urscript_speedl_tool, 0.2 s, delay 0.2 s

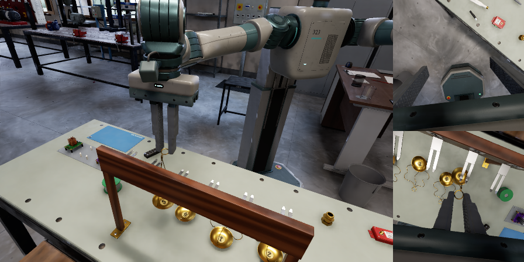R -58 283 397, -1 100 0, -96 -1 26, 19. L 698 186 468, 0 100 0, -95 0 -32, 128. Camera 522, 2 52 86, 100 -4 0

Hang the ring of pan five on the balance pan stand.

speedl(in_tool([0.016, 0.000, 0.004, 0.00, 0.00, 0.00]), a=5) # right
rq_move(233) # right
speedl(in_tool([0.000, 0.000, 0.000, 0.00, 0.00, 0.00]), a=5) # left
rq_move(0) # left
